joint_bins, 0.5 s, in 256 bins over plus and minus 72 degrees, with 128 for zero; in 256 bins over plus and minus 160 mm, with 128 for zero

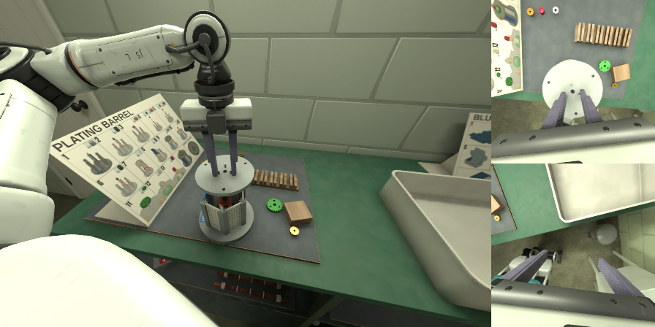R joints -12 130 27 103 -49 91 -153, 383 -348 289, 0 0 -100, 0 -100 0, 128. L joints 123 58 -100 115 -66 99 -88, 378 257 227, 1 -1 -100, 58 -82 1, 35. Torso joints 368. Head 32 38. Camera 143 46 490, 67 42 -62, 53 -85 0

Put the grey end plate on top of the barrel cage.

128 128 128 128 128 128 128 255 127 131 126 131 126 126 127 33 128 128 128
